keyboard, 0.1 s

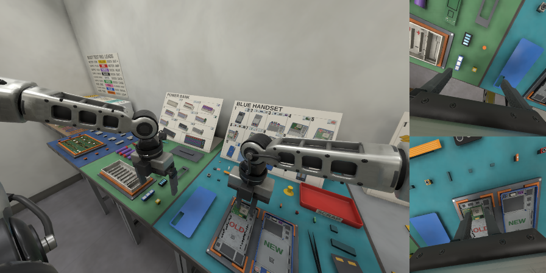R 124 381 274, 0 100 0, 85 0 -53, 29. L -149 337 316, 0 100 0, 93 0 -35, 110. Base. Camera 421, 0 46 89, 100 0 0

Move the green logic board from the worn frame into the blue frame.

R> f4
